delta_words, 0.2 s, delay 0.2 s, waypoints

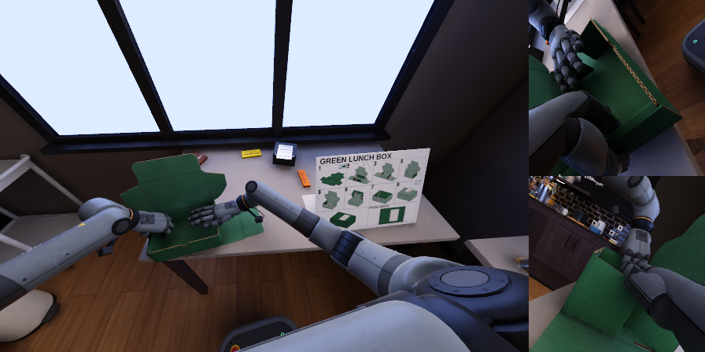R -191 638 335, -45 85 -26, -86 -50 -13, 26, tips 48 106 74, 33 142 96, 6 153 101, -22 145 95. L -387 609 294, -32 94 11, -89 -26 -38, 16, tips 16 -32 122, 25 -63 124, 6 -65 124, -14 -64 121. Base. Head -14 46. Camera 1428, 0 72 70, 100 0 0

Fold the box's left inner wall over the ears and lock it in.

R right 4 down 17 near 3 tipnear 1 open 1t504499500i500500500m500500500r501497505 L left 4 down 2 tipaway 0 close 16t504477491i499513496m500509498r500504499 B500500501
